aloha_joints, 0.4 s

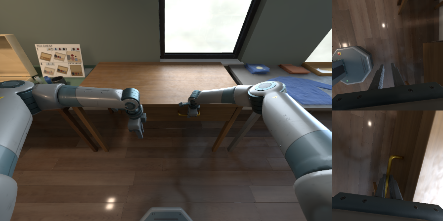R joints 83 20 -120 67 77 -45 -32, 784 -174 708, 33 1 -94, 94 1 33, 12. L joints 85 36 -100 117 77 -80 -7, 525 139 841, 5 0 -100, 100 0 5, 26. Torso joints 687. Base. Head 0 45. Camera 135 0 1415, 70 0 -71, 0 -100 0
[1.479, 0.624, -1.749, 2.047, 1.339, -1.390, -0.115, 0.20, 1.440, 0.351, -2.094, 1.162, 1.352, -0.790, -0.557, 0.09, 0.687, 0.000, 0.000, 0.000, 0.001, 0.787]

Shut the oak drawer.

[1.479, 0.624, -1.749, 2.043, 1.341, -1.390, -0.118, 0.20, 1.436, 0.336, -2.098, 1.125, 1.358, -0.775, -0.565, 0.00, 0.687, 0.000, 0.000, 0.000, 0.001, 0.784]
